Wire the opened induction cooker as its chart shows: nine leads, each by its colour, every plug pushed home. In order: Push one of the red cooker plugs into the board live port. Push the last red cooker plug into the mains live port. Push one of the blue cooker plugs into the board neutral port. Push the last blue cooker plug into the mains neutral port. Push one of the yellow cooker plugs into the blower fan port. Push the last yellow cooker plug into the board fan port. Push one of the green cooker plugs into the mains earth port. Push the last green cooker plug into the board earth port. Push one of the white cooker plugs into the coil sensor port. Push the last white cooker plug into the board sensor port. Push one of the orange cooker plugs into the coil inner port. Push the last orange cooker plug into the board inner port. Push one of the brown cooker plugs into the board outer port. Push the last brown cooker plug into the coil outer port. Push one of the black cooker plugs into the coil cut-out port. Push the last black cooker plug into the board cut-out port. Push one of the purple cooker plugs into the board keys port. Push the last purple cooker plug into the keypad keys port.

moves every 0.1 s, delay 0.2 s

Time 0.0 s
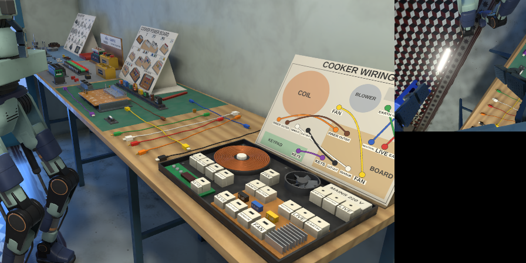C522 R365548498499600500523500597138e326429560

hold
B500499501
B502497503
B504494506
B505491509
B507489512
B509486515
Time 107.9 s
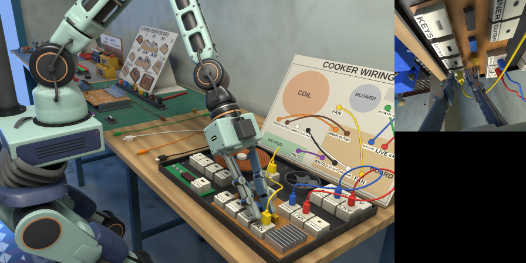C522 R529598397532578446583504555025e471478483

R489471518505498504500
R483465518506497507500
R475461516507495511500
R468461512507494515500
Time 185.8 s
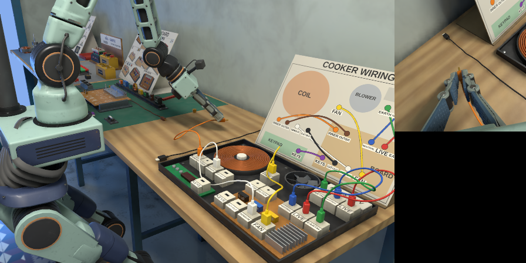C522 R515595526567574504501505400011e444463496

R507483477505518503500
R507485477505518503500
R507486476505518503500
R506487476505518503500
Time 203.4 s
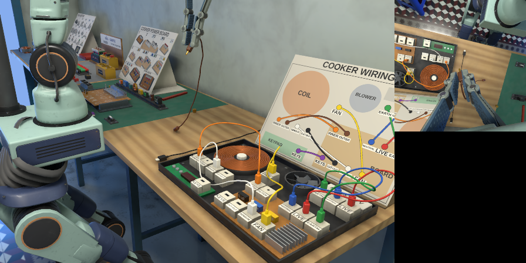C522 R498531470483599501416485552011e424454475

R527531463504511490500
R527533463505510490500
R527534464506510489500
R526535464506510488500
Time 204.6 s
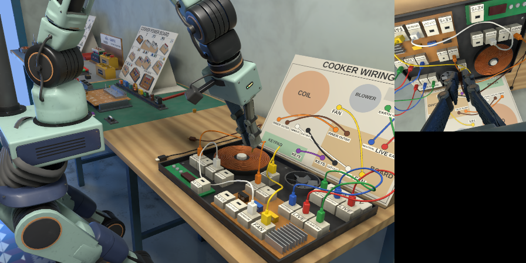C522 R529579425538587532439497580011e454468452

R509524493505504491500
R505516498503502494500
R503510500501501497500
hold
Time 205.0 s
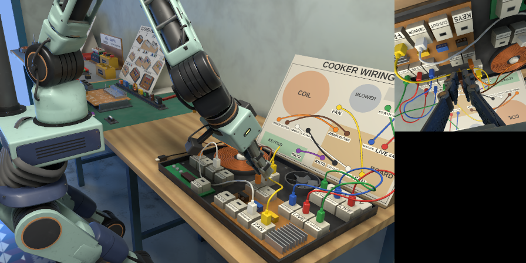C522 R534591420552578536444499583011e458474442

hold
hold
hold
hold
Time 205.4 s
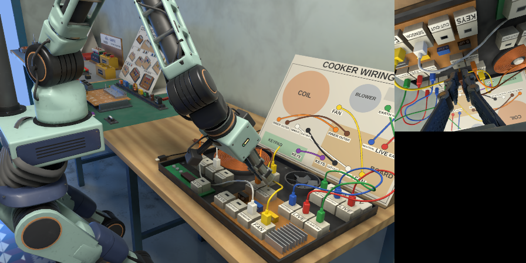C522 R534593420553577536445499583011e458475441

hold
hold
hold
hold
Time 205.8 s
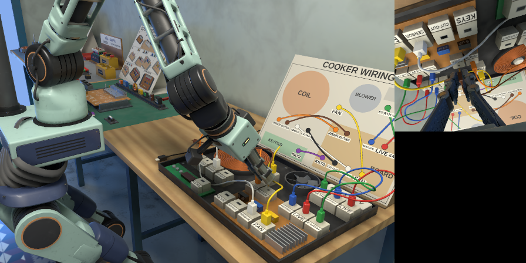C522 R534593420553577536445499583011e458475441

hold
hold
hold
hold
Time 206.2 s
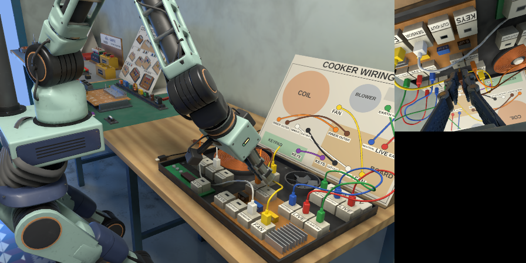C522 R534593420553577536445499583011e458475441

hold
hold
hold
hold
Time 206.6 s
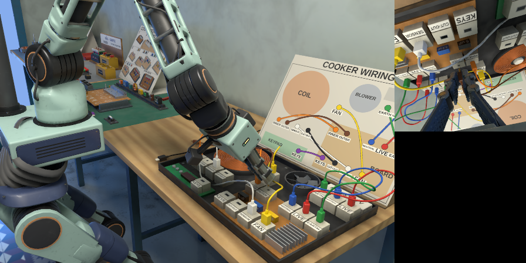C522 R534593420553577536445499583011e458475441

hold
hold
R500503500499500499500
R500506501498500498500
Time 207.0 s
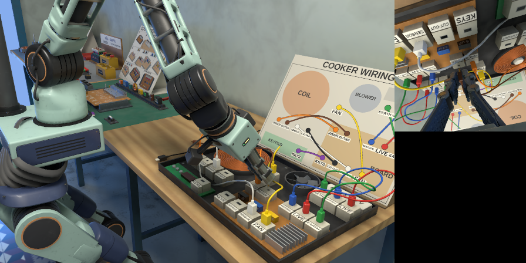C522 R534593420553577536445499583011e458475441

R500507501
R500505500
R500505500
R500505500
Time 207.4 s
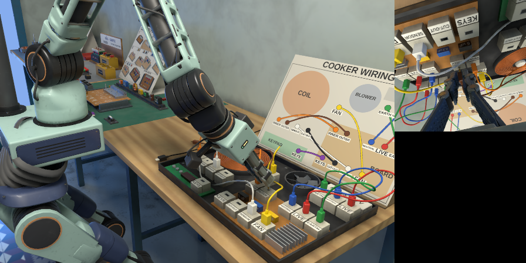C522 R534595420554576535445502583011e459476440

R500508499
R500511500
R500513500
R500513500
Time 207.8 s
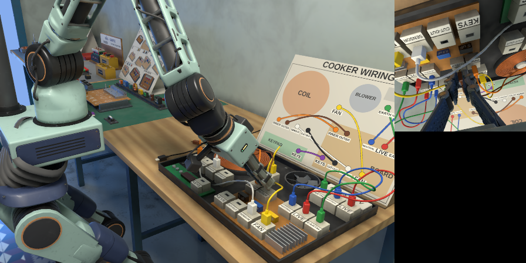C522 R534597420555576535444502583011e460477439

R500512500
R500508500
R500504500
R500500500
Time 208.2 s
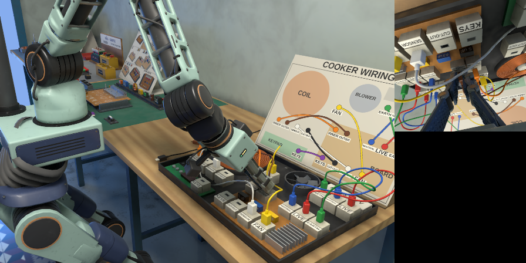C522 R534598420556575536444502583011e460478438

R500499500
hold
hold
R500499499500500500514
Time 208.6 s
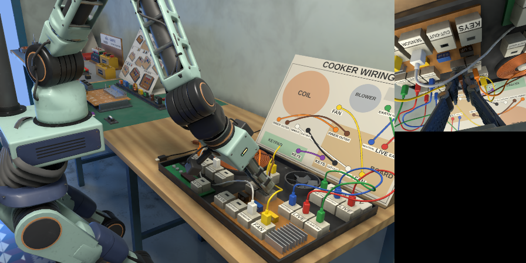C522 R534598420554576535445502583011e460477439

hold
hold
hold
hold
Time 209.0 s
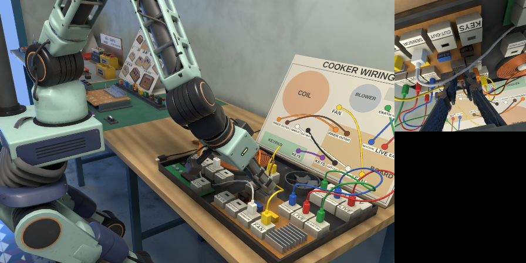C522 R534598420554576535445502583025e460477439

hold
R497496499
R492489496
R486479491
R481472488500500499500
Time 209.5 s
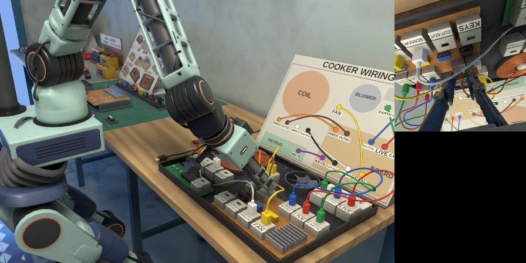C522 R533596419554576535444502583025e458476440

R479465488500501500500
R480458488499502502500
R482454491499503504500
R483452495499506507500
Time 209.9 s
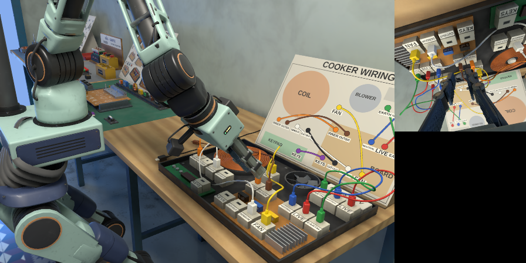C522 R524581414555577533446502584025e449468444

R485459500500510509500
R487470508502512511500
R489480512503513513500
R490485514504513513500
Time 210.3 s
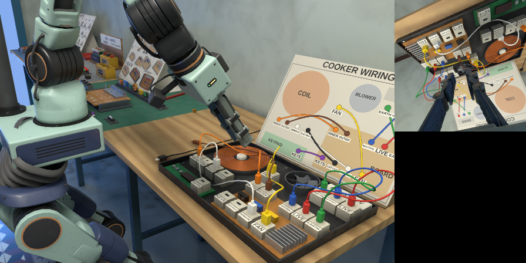C522 R518564414549583526458497591025e437459455

R491489515505512512500
R491492517506512512500
R492494521506513513500
R492495525505513514500
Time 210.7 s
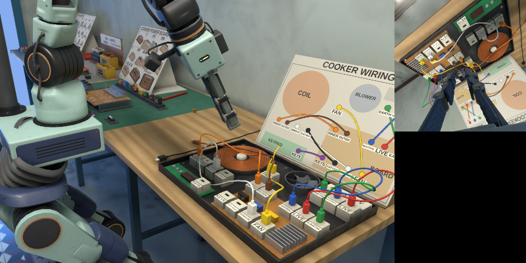C522 R513558420537590523478485596025e433457462

R493497528505512514500
R493499531505512513500
R494501534504512513500
R495502537504511514500
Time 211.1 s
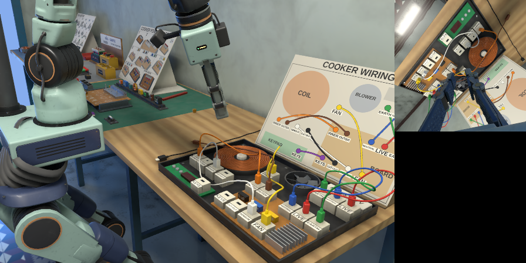C522 R510557432523594523501476597025e430456466

R496503540504511515500
R496504541505511515500
R496505542505511515500
R497507542505510515500
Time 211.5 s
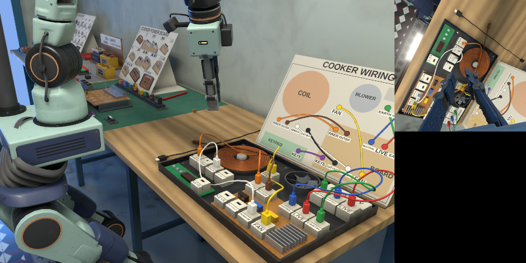C522 R508558449507596526523474594025e431456469

R498509540505511514500
R499510538504511513500
R499512535504512513500
R500514533504512514500
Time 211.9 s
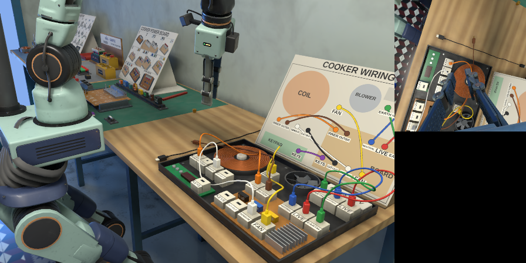C522 R506561466491595531543475587025e438457472

R501516528503512513500
R502518525502513513500
R502520520502513513500
R503523517502513513500
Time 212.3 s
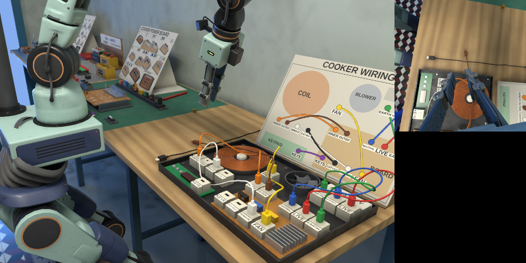C522 R506568479478590537563484576025e448462475

R503527516501513512500
R502531516501513511500
R501532514501511509500
R501532510501507506500
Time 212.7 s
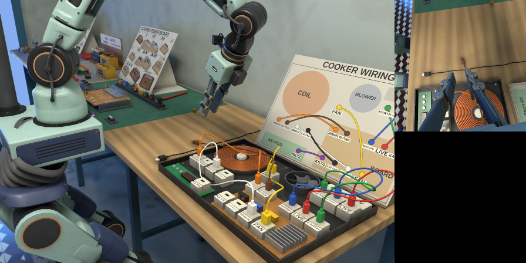C522 R507580486469584544579496562025e460469477

R500526507501504503500
R499519504501502501500
R499511502500501500500
hold
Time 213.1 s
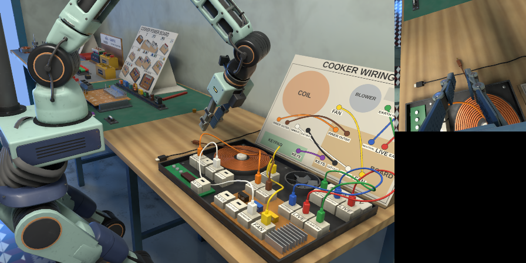C522 R507591490467582548583501556025e468475477

R500500500
hold
hold
R496502505501497501500
R493505511503494502500
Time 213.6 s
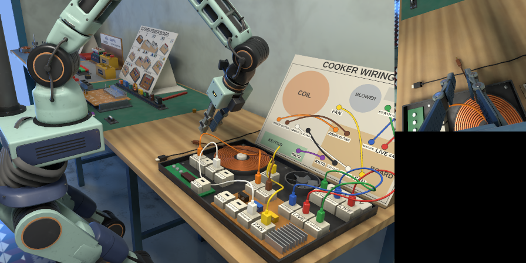C522 R507592490467582547583501555025e468475477

R491508515504492502500
R489510516503491503500
R488514517503491503500
R490518515503492503500
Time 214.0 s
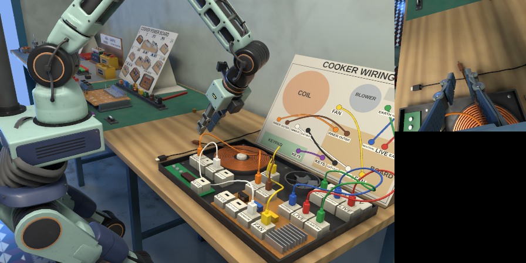C522 R504595494461579547578501563025e471478479

R493520511503494502500
R496519507502496501500
R498515503
R499509501
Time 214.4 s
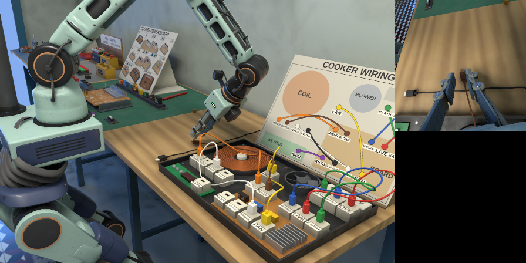C522 R500603500453575546570501571025e477484480

R500504500
R500501500
hold
R500500500
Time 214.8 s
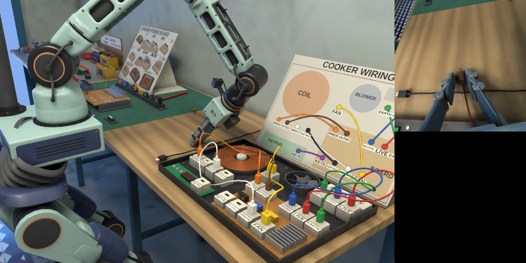C522 R499606501452575546570501571025e478485480

R500500500500500500475
hold
hold
hold
hold
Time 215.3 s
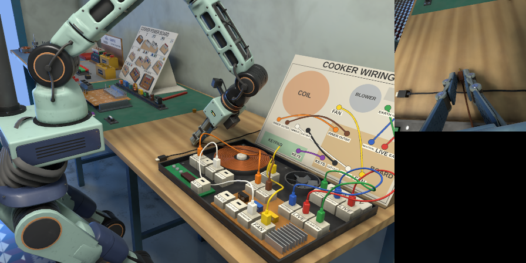C522 R499606501452575546570501571012e478485480

hold
R500498500
R500490498500499499500
R499480494499497498500
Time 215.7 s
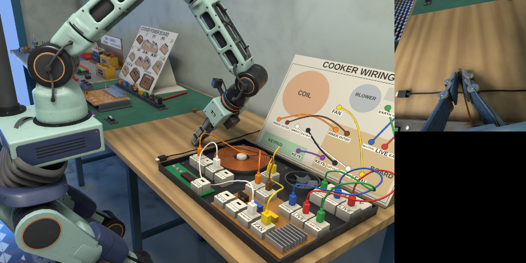C522 R499606501452575546570501571011e478485480

R497471488499493495500
R495467482499490493500
R494467476499487490500
R493468472500486489500
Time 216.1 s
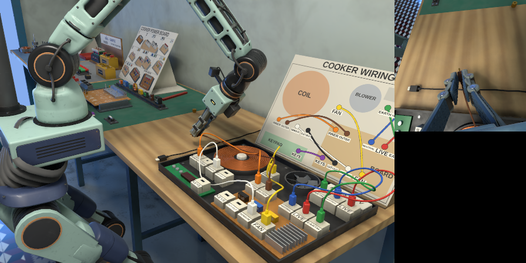C522 R498594496454579541563496578011e470476480

R493470471500485489500
R494473471501485488500
R495476472501485488500
R495477472501485488500
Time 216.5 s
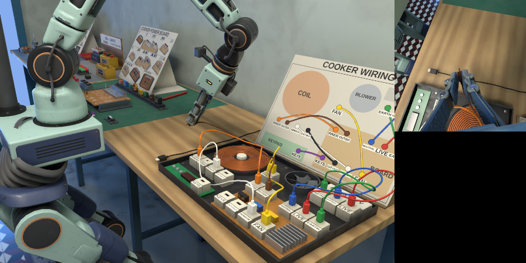C522 R496581484462587532543486589011e455466476

R497479475501486487500
R500481477501487486500
R501483480501488486500
R503485482501489485500
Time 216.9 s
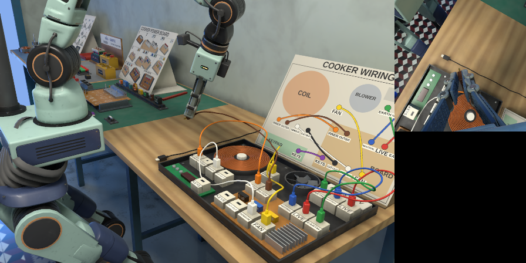C522 R495572472474593528520477595011e442459473

R504487484501489485500
R505488485501489484500
R507490487502490484500
R508491489503491484500
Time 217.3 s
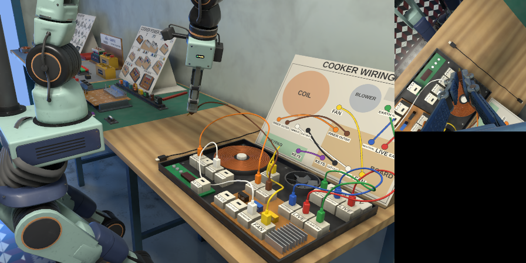C522 R496566465491596527497473596011e430455471

R510492491503491483500
R510494492503492483500
R510495493504492483500
R511496495505492483500
